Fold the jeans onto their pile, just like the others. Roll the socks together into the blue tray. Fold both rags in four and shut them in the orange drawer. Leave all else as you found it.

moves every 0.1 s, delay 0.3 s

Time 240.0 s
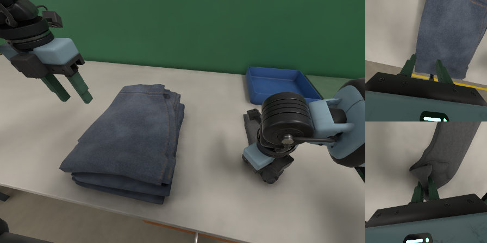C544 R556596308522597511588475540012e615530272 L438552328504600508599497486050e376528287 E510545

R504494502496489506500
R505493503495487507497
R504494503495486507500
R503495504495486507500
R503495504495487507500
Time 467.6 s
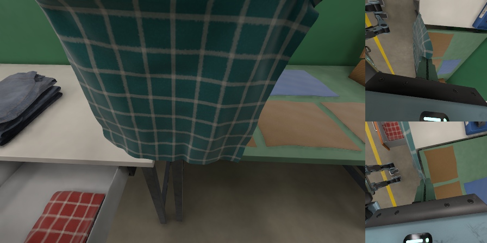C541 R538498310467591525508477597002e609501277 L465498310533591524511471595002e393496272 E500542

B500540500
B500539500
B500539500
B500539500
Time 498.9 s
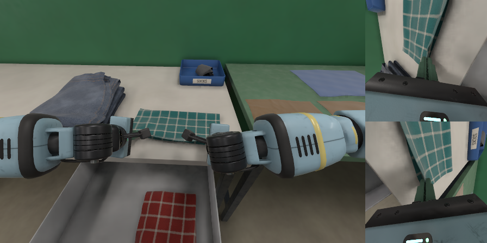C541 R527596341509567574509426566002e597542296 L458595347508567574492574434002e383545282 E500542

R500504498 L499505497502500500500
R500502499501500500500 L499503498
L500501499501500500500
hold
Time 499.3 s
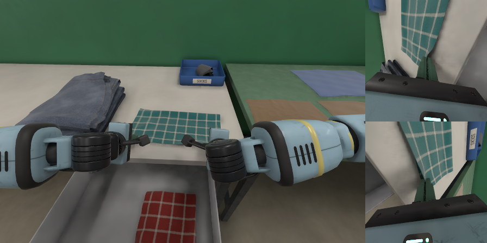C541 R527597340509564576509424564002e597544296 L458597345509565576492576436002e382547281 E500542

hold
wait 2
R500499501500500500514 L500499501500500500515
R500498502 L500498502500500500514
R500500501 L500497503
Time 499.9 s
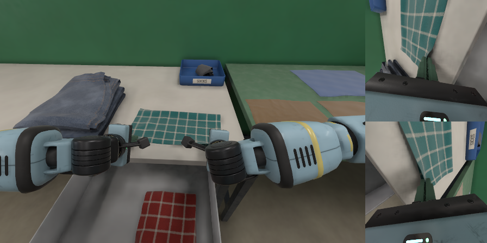C541 R527598340509564576509423564002e597544296 L458598344509564576492577436002e382548281 E500542

R500500501 L500497503
hold
R500500500 L501499500
R499500494 L500500493
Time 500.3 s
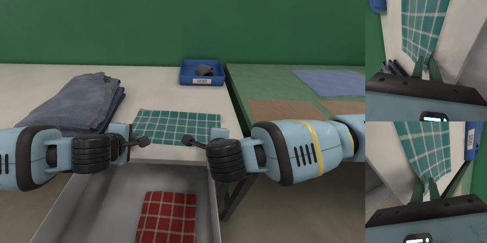C541 R527596341509564576508423563016e597543296 L458597345509564576492577436016e382547281 E500542

R498500487 L499500487
R498499485 L497499485
R498498486 L497498487
R499498488 L499498489
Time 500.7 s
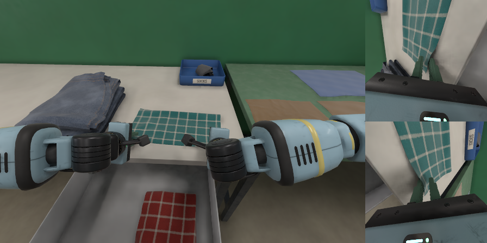C541 R527596339509564576509423564016e597544296 L458597343509564576492577436016e381547280 E500542

R499496490500500500503 L499496490500500500503
R501489493499500500500 L501489492497498498500
R503481494499500500506 L503481495494496497504
R505478496499500500500e506484497 L505478496493496496500e504484504
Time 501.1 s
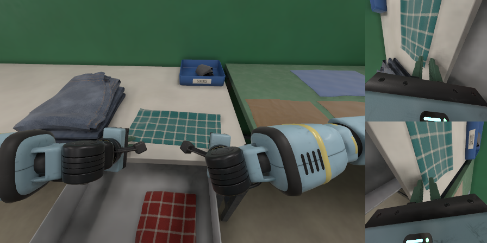C541 R526596333509564576509423564016e597544296 L457596338509564576492577436016e379547278 E500542

R506480496498500500503e507484496 L506479498493496496503e505483505
R506482496 L506483499493495495500e505487505
R506485496498500500500 L506488499494495496500e507491506
R504491498499500500500 L504493499496497498500
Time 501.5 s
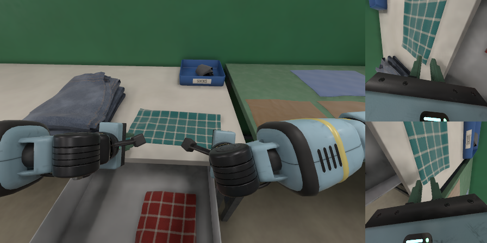C541 R527588331508565575508424565025e599538295 L459588336508570571499572430025e380541279 E500542

L501497500
hold
hold
hold
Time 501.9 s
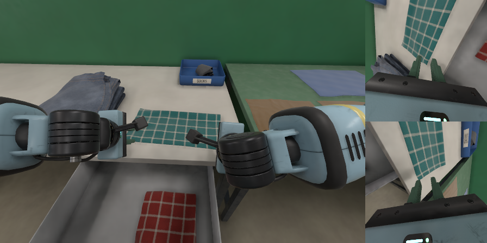C541 R529583329508567574508426566025e601535294 L461583335508574566506566425025e382539281 E500542

hold
R504496499500500500505 L503498501497495497505
R508491498499500500503 L507496502493489494504
R512489497 L510494504491487494500
R513490496499500500500 L511495506491487494500
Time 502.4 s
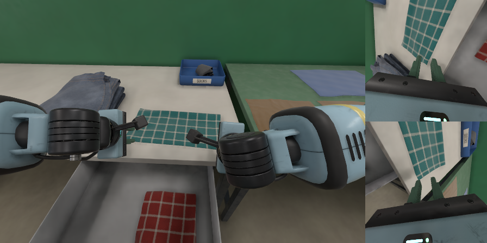C541 R530583329509567574508426566025e602535294 L461583335508575566507566425026e383539282 E500542

R514491497499500500500 L511495508492488494500
R514491497499500501503 L512496510492488494504
R515492497499500501500 L513496512492487494500
R515493497499500500500 L514497512492487494500
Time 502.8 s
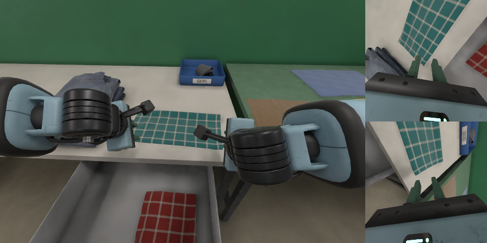C541 R535579328509568573508427567028e608533290 L465581337504582557527554421029e390537287 E500542

R515493497499500500500 L514497513492488494500
R515493498499500500503 L514498513491488494505
R515494498499500500500 L514498513491488494500e520498510
R514495498499500500500e513495488 L514499513492487494500e520497509
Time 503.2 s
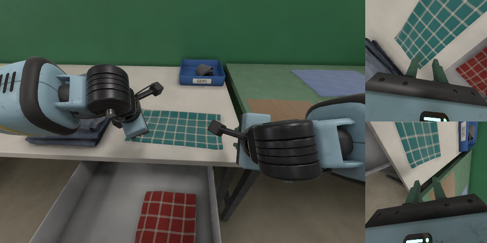C541 R541575327508569572509428568031e615532285 L471579342502588547547541422033e398537293 E500542

R512496498 L514499512492487494500
R511497498499500500500 L513500510492488494503
R510498498 L512502509493488496500
R509497499500500500505 L511502509494487498500
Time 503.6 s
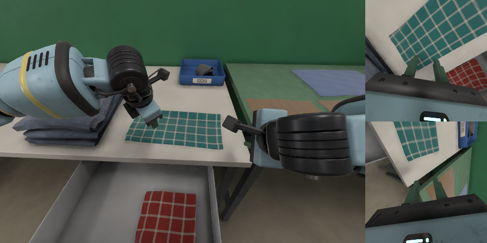C541 R547573326508570571509429569034e621530280 L477579348502593536564526428038e407536297 E500542

R509497499 L510503509495487499500
R508497499 L510504509495487499503
R508498499499500500497 L510505509495486499500
R507498499 L511506508494487498500
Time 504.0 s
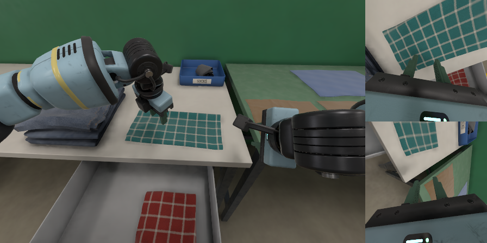C541 R551572325508570571509429570039e625531276 L482580352502597526578515439041e416537300 E500542

R507498499 L510508508494487498500
R507498499501500500507 L510509508495487499503
R507498499 L510510508495487499500
R507499499 L510511507494487499500
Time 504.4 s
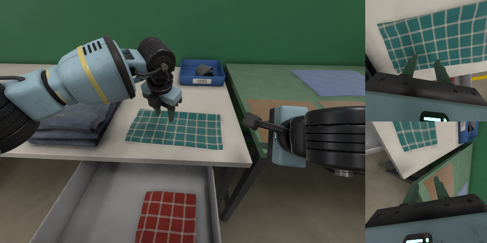C541 R555571325508571570509430570039e627531273 L486582356500598517589508454044e426538302 E500542

R505499499 L510511507494487499500
R504499500 L510512507495487499503
R505499500 L510513507495487499500
R504500500 L510513507495487499500
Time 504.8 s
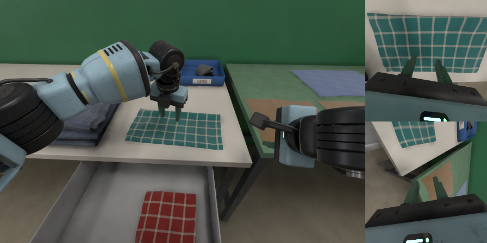C541 R558570324508570571509429570036e630531270 L490586359499600508596503472047e436540303 E500542

R502500500 L507508505497492499500
hold
hold
hold
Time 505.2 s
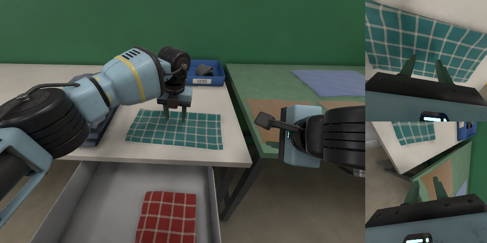C541 R559570324508570571509429570036e631532269 L495592362500600500600500491050e447542302 E500542

L499508500
L498516500
R500500500 L497518500
L498514500
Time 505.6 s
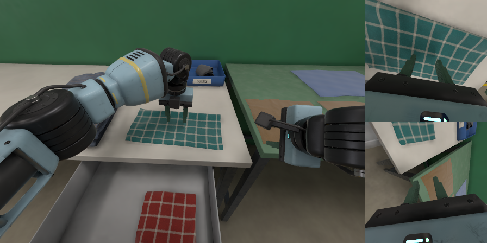C541 R559570324508570571509429570036e631532269 L495592362500600500600500491050e447543302 E500542

L500510500
L500507499
L500505500
L500503500
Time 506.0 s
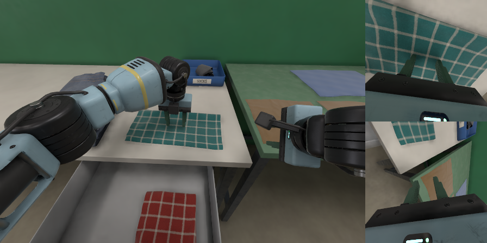C541 R559570324508570571509429570036e631532269 L494599362500600500600500491050e446546302 E500542

hold
L500502500500500500496
hold
L500502500500500500496
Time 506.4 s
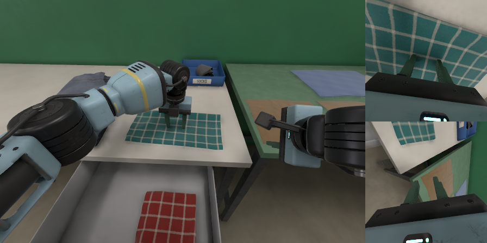C541 R559570324508570571509429570036e631532269 L494600362500600500600500491050e446547303 E500542

hold
hold
L500502500499500501496
hold
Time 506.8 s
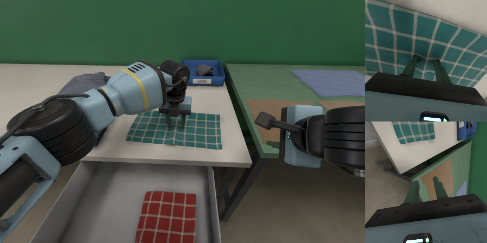C541 R559570324508570571509429570036e631532269 L494600362500600501600500491044e445547303 E500542

L500502500500500500500
hold
hold
hold
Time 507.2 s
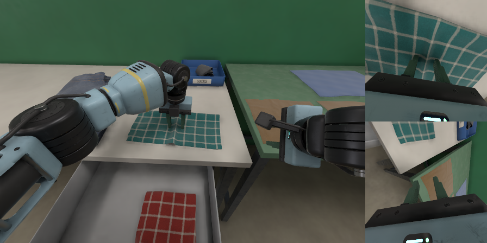C541 R559570324508570571509429570036e631532269 L494600362500600500600500491040e446547302 E500542

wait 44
L500502500500500500496
hold
L499502500500500501497
hold
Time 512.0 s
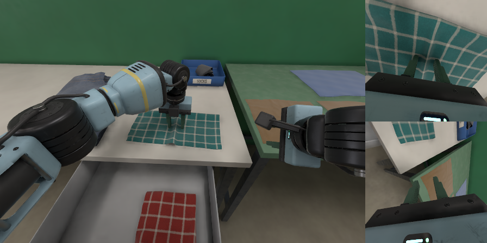C541 R559570324508570571509429570036e631532269 L494600362500600500600500491038e446547302 E500542

L500502500
L500502500500500500496
hold
hold
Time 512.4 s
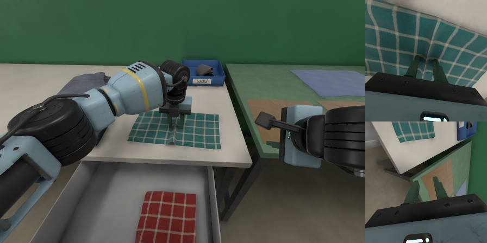C541 R559570324508570571509429570036e631532269 L494600362500600500600500491033e446547302 E500542

L499502500500500500496
hold
L500502500499500500497
hold
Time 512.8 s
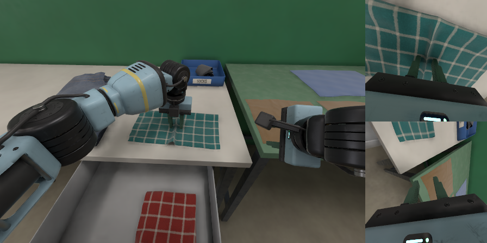C541 R559570324508570571509429570036e631532269 L494600362500600501600500491025e445547302 E500542

hold
hold
L500502500500500500496
hold
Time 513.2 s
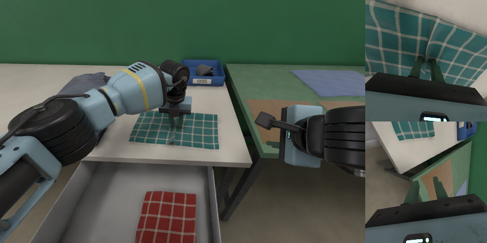C541 R559570324508570571509429570036e631532269 L494600362500600500600500491022e446547302 E500542

hold
hold
L500502500500500501496
hold
L499502500500500500497
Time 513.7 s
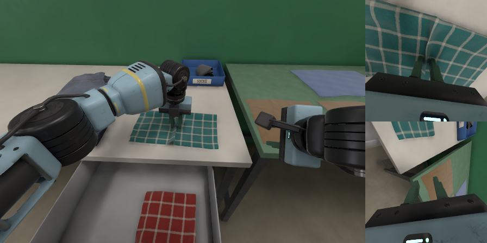C541 R559570324508570571509429570036e631532269 L494600362500600500600500491019e446547302 E500542

hold
hold
L500502500
L500502500500500500497
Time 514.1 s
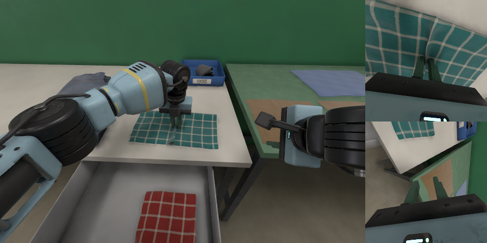C541 R559570324508570571509429570036e631532269 L494600362500600500600500491013e446547302 E500542

L500502500500500500505
hold
L500502500500500500514
L500502500500500500497
